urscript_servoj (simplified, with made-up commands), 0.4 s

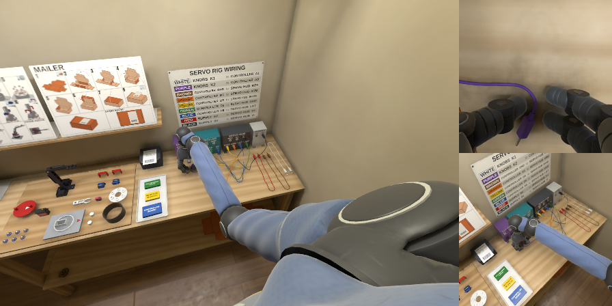R joints 30 1 8 68 -18 -98 -58, 902 -291 29, 1 0 -100, 37 93 1, 19, tips 0 -21 177, 15 20 178, -15 20 178. Torso joints 926. Base. Head -34 45. Camera 126 -50 944, 59 -39 -71, -55 -83 0
servoj([0.5214, 0.0247, 0.1310, 1.1882, -0.3186, -1.7032, -1.0048])
rq_move(224)
set_thumb([0.000, -0.021, 0.177])
set_index([0.015, 0.020, 0.178])
set_middle([-0.015, 0.020, 0.178])
set_torso([0.926])
set_base([0.000, 0.000, 0.0000])
set_head([-0.5860, 0.7838])

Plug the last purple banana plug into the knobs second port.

servoj([0.5235, 0.0222, 0.1355, 1.1999, -0.3205, -1.7177, -1.0061])
set_thumb([0.000, -0.022, 0.176])
set_index([0.015, 0.021, 0.178])
set_middle([-0.015, 0.019, 0.178])
set_head([-0.5837, 0.7837])
